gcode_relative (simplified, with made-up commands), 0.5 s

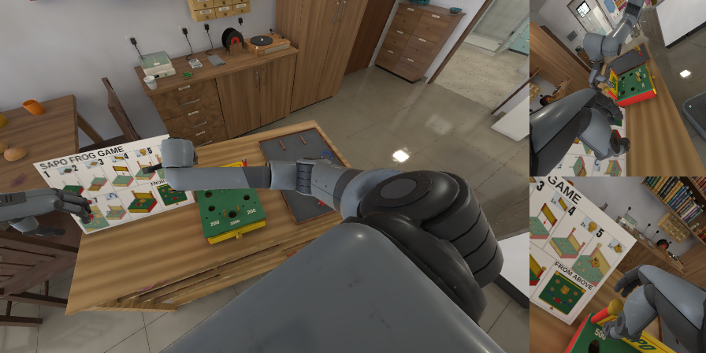R 614 -42 1051, 1 2 -100, 97 -24 1, 58, tips 17 9 123, 27 83 125, 6 84 124, -13 41 66. L 515 256 1157, -2 0 -100, -17 98 0, 35, tips 17 -21 123, 26 -72 125, 6 -73 124, -15 -73 121. Base. Head -33 54. Camera 111 -40 1597, 49 -32 -81, -55 -84 0

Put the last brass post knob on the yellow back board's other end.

T1 G91 G1 X-1.7 Y-2.0 Z13.2 A0.0 B0.0 C0.0 S58.6
